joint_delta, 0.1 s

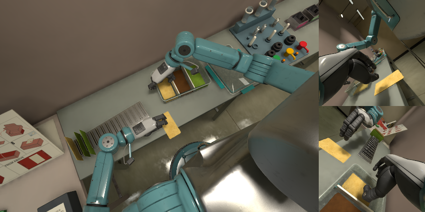R joints 56 2 -55 77 61 -76 -35, 460 86 77, 0 -3 -100, -1 100 -3, 35, tips 16 12 112, 15 82 113, 6 43 74. L joints -8 51 -14 114 123 -55 -89, 301 159 70, 5 -64 -77, -13 76 -64, 14, tips 15 -32 124, 22 -62 125, 4 -61 125. Torso joints 311. Base. Camera 134 204 786, 32 -9 -94, -40 -91 -5

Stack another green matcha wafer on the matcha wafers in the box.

R459500470593463494567500t500500500i500500500m500500500 L476563558517536487519501t500501500i500499500m500500500 B500500500
